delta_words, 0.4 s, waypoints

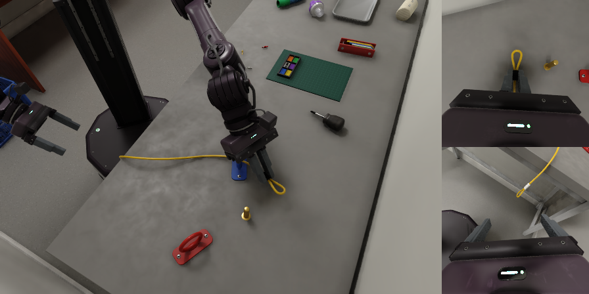R -460 649 493, 76 64 -15, 8 -32 -95, 110. L 72 583 323, 37 80 -48, -79 0 -61, 11. Camera 1419, -4 82 57, 100 5 0

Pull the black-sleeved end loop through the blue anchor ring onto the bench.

R right 0 tipaway 0 L right 74 down 9 away 7 tipaway 2 cw 1 tipleft 1 close 11
